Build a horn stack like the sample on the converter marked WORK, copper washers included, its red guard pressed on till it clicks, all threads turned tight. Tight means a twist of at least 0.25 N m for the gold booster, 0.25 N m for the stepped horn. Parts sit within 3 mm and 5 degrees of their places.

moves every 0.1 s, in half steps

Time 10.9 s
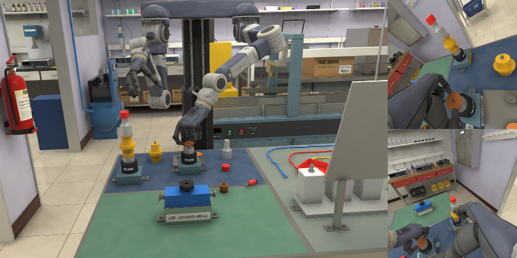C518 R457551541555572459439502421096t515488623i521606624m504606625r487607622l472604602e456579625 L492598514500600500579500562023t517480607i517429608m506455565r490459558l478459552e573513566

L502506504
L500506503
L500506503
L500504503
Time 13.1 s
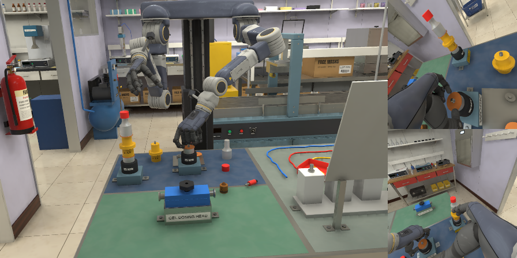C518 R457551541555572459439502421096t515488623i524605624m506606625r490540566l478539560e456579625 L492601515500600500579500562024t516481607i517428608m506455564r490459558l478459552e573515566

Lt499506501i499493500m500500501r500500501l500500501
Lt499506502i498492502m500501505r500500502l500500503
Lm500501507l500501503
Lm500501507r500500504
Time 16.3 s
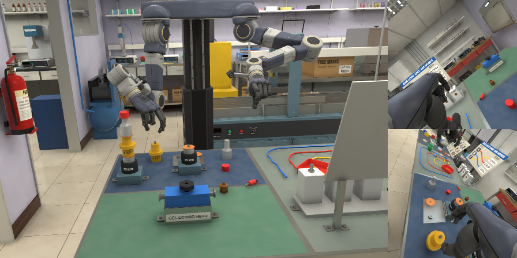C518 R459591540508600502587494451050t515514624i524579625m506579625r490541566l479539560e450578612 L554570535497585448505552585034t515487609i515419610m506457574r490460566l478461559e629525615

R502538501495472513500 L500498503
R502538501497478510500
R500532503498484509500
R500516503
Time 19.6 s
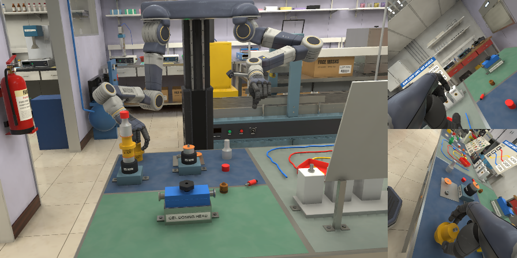C518 R441608543500600500594500466045t515517625i523576625m506576625r490540566l479539560e448578613 L554570535497585448505552585034t515487609i515419610m506457574r490460566l478461559e629525615

Rt500512500i500489500m500489500
Rt500502500i500498501m500498500
Rt501510498i500496499m500495498r500500499l500500499
Rt502520494i499493498m500492497r500500497l500500497
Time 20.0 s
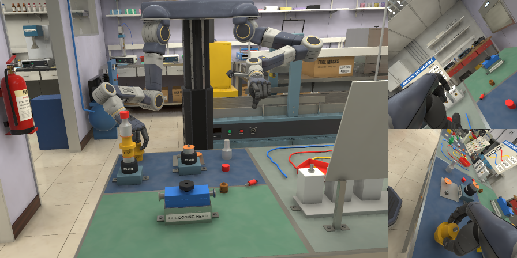C518 R440608544500600500594500466028t515526624i523569625m506569624r490540565l479539559e448578613 L554570535497585448505552585034t515487609i515419610m506457574r490460566l478461559e629525615

Rt503533488i498484495m500485494
Rt503530489i498485496m500484494r500500497l501500497
Rm499484494r500500497 L500500503
R500496500m499484494l501501498
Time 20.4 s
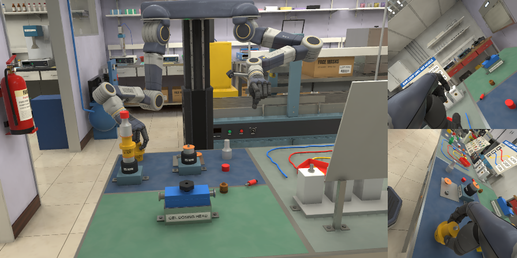C518 R440608544500600500594500466024t515528624i523567625m506568624r491540561l479539556e448578613 L554570535497585448505552585034t515487609i515419610m506457574r490460566l478461559e629525615

R500484500500498500500t503530488r499500497l500500498
R499466502500496500500t503529488l500500498
R500444503500490500500t502528489r500501497l500500498
R502426501500484500500e471488469
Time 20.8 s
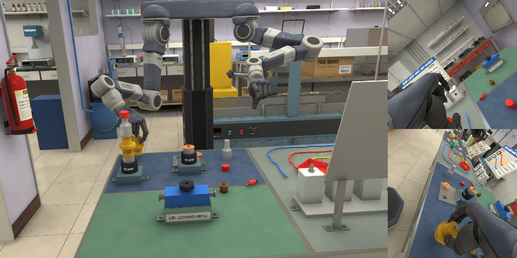C518 R441599543500600500596500471024t516529624i523567625m506568624r490540558l479540553e446577610 L554570535497585448505552585034t515487609i515419610m506457574r490460566l478461559e629525615

R505424497500482500500t502526490i499487496m500486495r500501498l500501498e444484477
R509432495500484500500t502525491r499501498e424478486
R511438496500484500500t501524491i499488496m500487495e420474488
R532444485500480500500t501523492i498489497r500501499l500501499e428466475
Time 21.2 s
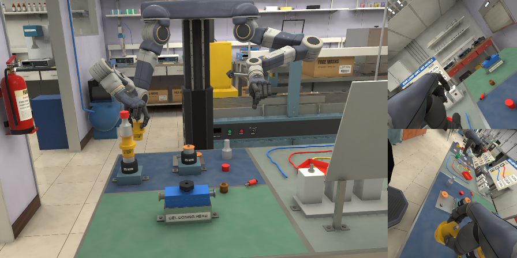C518 R443585542499600500599501484024t515528624i524567625m506568625r490542556l478541551e432573606 L554570535497585448505552585034t515487609i515419610m506457574r490460566l478461559e629525615

R563452468501474498500r500502499e439458455
R584466457501472498500t501522492m500488495e449452442
R592480450498474499500i499489497e461450436
R595488450498476499500e484452429
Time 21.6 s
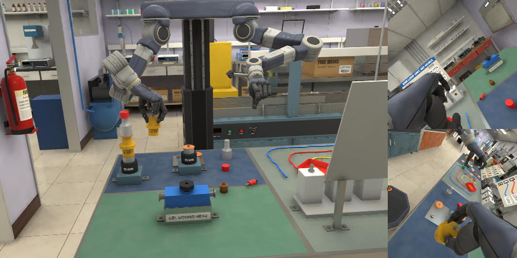C518 R462579532499600500600501505024t515528624i524567625m506568625r490543556l478542551e420562594 L554571535497585448505552585034t515487609i515419610m506457574r490460566l478461559e629525615

R594490451500476497500t502524492i499488497m500487495e512458423
R595488450500476497500e530460419
R595488450498476499500
R588492452497478500500
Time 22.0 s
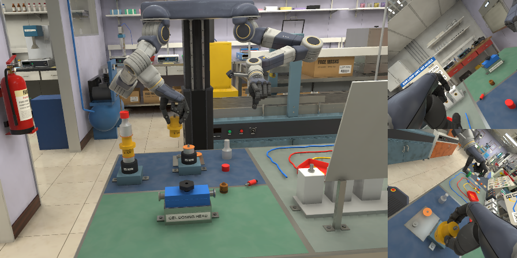C518 R482577520499600501597500523024t515528624i524567625m506568625r490543556l478542551e426553577 L554570535497585448505552585034t515487609i515419610m506457574r490460566l478461559e629525615

R582496457497478498500
R555510472497484498500t502523492i498490497
R523526490498492499500
R502524501
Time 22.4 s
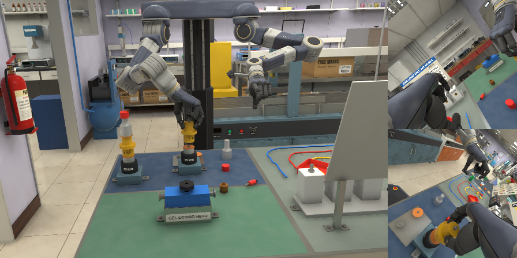C518 R492581515500600501594500533024t515528624i524567625m506568625r490543556l478542551e434548568 L555570535497585448505552585034t515487609i515419610m506457574r490460566l478461559e629525615

hold
hold
hold
R502502501
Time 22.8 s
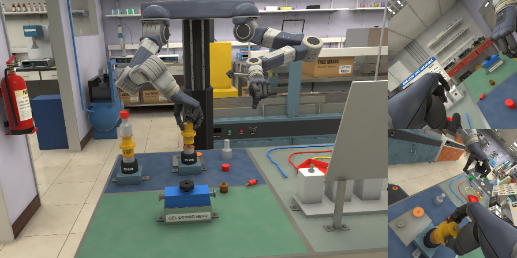C518 R492581515500600500595500533024t515528624i524567625m506568625r490543556l478542551e434548568 L554570535497585448505552585034t515487609i515419610m506457574r490460566l478461559e629525615

R500506500
R499508502
R498508503
R499510504
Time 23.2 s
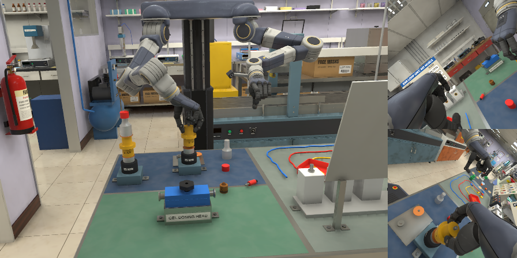C518 R492584515500600500595500533024t515528624i524567625m506568625r490543556l478542551e435549569 L554570535497585448505552585034t515487609i515419610m506457574r490460566l478461559e629525615

R500508503
R502504501m500489496
hold
hold
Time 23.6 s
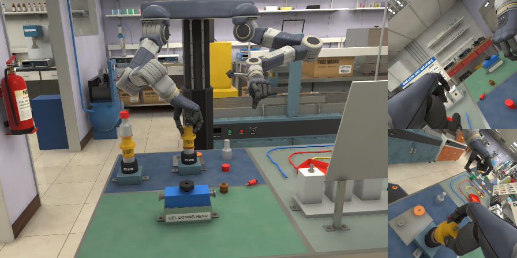C518 R491584515500600500595500533024t515527624i524566625m506567624r490543556l478542551e435549569 L554570535497585448505552585034t515487609i515419610m506457574r490460566l478461559e629525615

R502502501500504500500
R502502501500514500500
R502502501500536500500
R502502501500558500500e480536542
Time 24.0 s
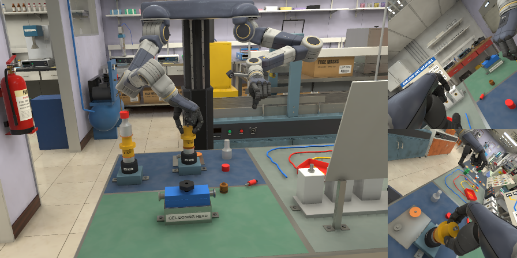C518 R492584515500600501599500514024t515527624i524566625m506567624r490543556l478542551e433552572 L554570535497585448505552585034t515487609i515419610m506457574r490460566l478461559e629525615

R502504501499576502500
R502502501499588502500
R502502501500594500500
R502502501500594500500
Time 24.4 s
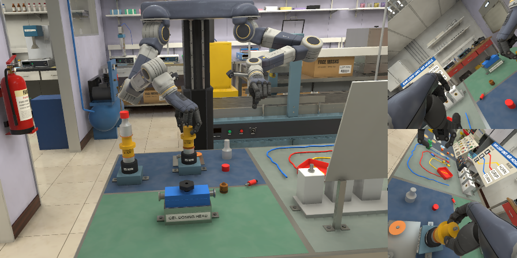C518 R492584515500600501587500450024t515527624i524566625m506567624r490543556l478542551e431562584 L554570535497585448505552585034t515487609i515419610m506457574r490460566l478461559e629525615

R502502501500594500500
R502502501498594499500
R502502501499594502500
R500502500499594502500
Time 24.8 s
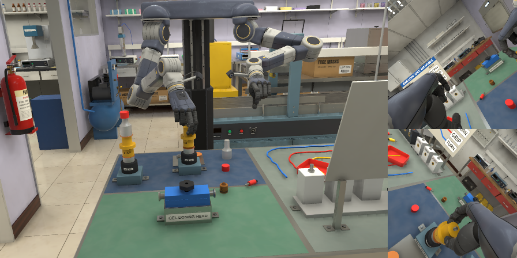C518 R492584515500600500534500406024t514527624i524566625m506567624r490543556l478542551e438569593 L554570535497585448505552585034t515487609i515419610m506457574r490460566l478461559e629525615

R500502500500596500500e535500487
R500500500500596500500
R500500500500594500500t504525492
R500500500500592500500
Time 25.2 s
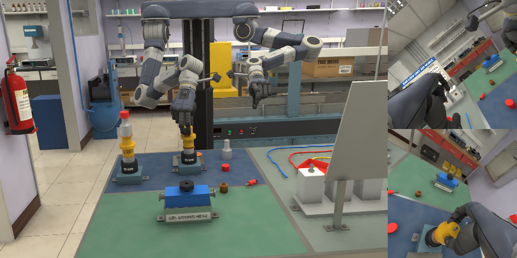C518 R492584515501600500472500404024t514527624i524566625m506567624r490543556l478542551e447569588 L554570535497585448505552585034t515487609i515419610m506457574r490460566l478461559e629525615

R499500502499584502500
R499500502499570502500t503519494i499493498m499491497
R499500502502546501500t501507498i500498499m500497499
R499500502502522501500t500499500i500501500m500501500
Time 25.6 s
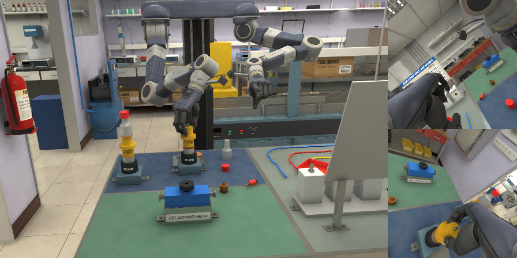C518 R492584515500600500428500431026t514526624i524567624m506568624r490543556l478542551e456565581 L555570535497585448505552585034t515487609i515419610m506457574r490460566l478461559e629525615

R499500502500504500500t500498500i500502500m501502500
R498500503500488500500t500497500i500503500m500503500e487502500
R498500503500464500500t501496500i500504500m500504500
R499500502500442500500t501495500i500505500m500504500r500498504l500499504
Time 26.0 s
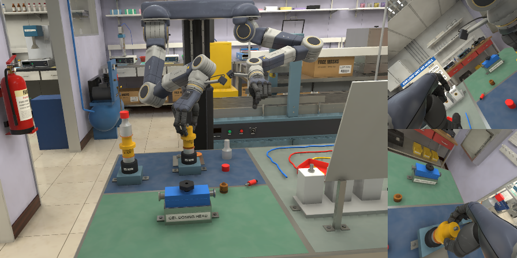C518 R492585515500600500441500419034t514522624i524571625m506572625r490543556l478542551e454566582 L555570535497585448505552585034t515487609i515419610m506457574r490460566l478461559e629525615

R499498502500424500500i500503501m500502501l500499503
R498498503501412498500r500498507l501498506
R498498503501406498500r500500504l501499503e448514541
R497500500498404499500r500500504l500500503
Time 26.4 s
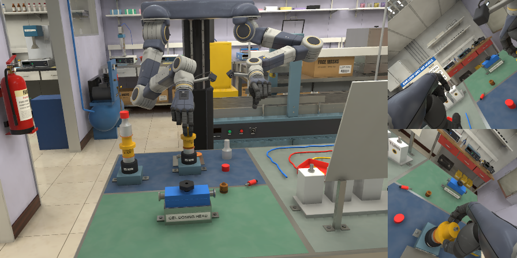C518 R492585515499600501505501400039t515520624i524573625m506573625r490541563l479540557e444569590 L554570535497585448505552585034t515487609i515419610m506457574r490460566l478461559e629525615

R497500500498404499500l500500502
R499498502500404497500r500500502
R499498502501404498500r500500502
R499498502500404500500l501500501e460466464
